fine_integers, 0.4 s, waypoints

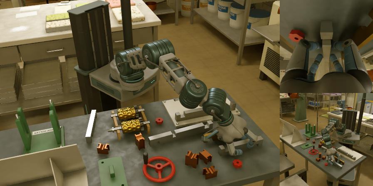R 752 -64 30, 27 42 -86, -28 89 35, 42, tips 0 -30 158, 30 0 158, 0 31 157, -31 0 157. Base. Camera 1043 -877 817, -58 59 -56, 73 68 -5
75218,-6420,3025,-3116,27372,5790,4239,0,-3038,15768,3039,0,15775,0,3101,15749,-3094,0,15749,0,0,0

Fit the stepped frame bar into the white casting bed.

75220,-6422,3038,-3116,27371,5789,2732,0,-2296,15775,2433,0,15741,0,2469,15747,-2275,0,15748,-5,0,0
